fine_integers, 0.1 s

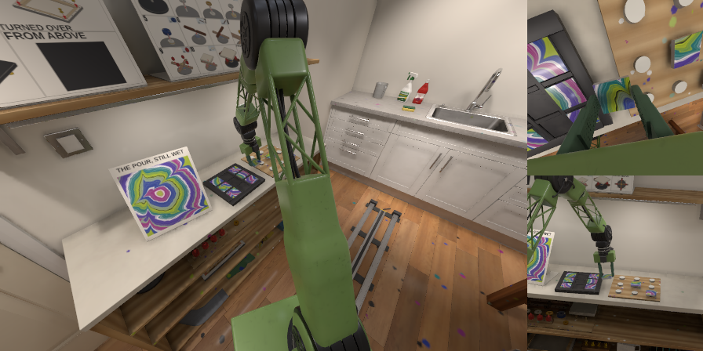R 820 -20 915, 3 -17 -98, 47 -87 17, 53. Base. Camera 22 170 1482, 74 -22 -63, -29 -96 0
81990,-1980,91519,28745,7268,-163,5280,0,0,0

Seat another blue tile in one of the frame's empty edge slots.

81595,2157,91528,30091,2009,237,3992,-4,9,2
